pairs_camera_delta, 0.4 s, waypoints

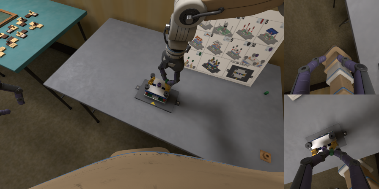R 105 -61 568, -1 51 86, 64 67 -39, 8, tips 0 -13 146, 0 12 147. L -420 38 439, 0 50 87, 67 -64 37, 29, tips 0 23 146, 0 -22 146. Base. Head -5 60. Camera 618, 0 -50 -87

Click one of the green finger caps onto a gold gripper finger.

R: position x=+0 y=+4 z=+8 grip=-8 thumb thumb_x=+0 thumb_y=+14 thumb_z=-7 index index_x=+0 index_y=-21 index_z=-10 | L: position x=+0 y=+0 z=+0 rotation rx=+0.0 ry=-0.1 rz=+0.1 grip=+1 thumb thumb_x=+0 thumb_y=+0 thumb_z=+0 index index_x=+0 index_y=+0 index_z=+0 | base forward=+0 left=+0 turn_left=+0.0
